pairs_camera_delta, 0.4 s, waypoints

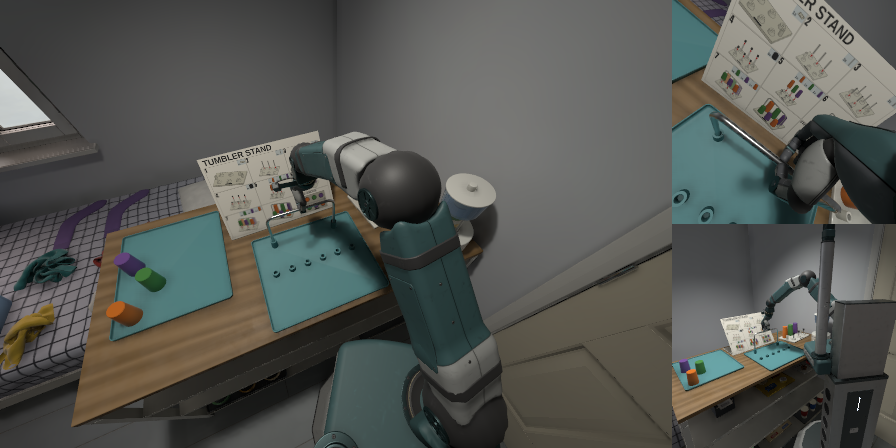R -114 -43 803, 7 83 55, -34 -50 80, 0, tips 18 34 105, 19 52 108, 7 44 70. Base. Camera 765, 0 -61 -79

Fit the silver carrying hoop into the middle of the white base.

position x=+1 y=-19 z=-24 thumb thumb_x=+1 thumb_y=+8 thumb_z=-4 index index_x=+3 index_y=-12 index_z=-7 middle middle_x=+0 middle_y=+0 middle_z=-4 | base forward=+0 left=+0 turn_left=+0.0
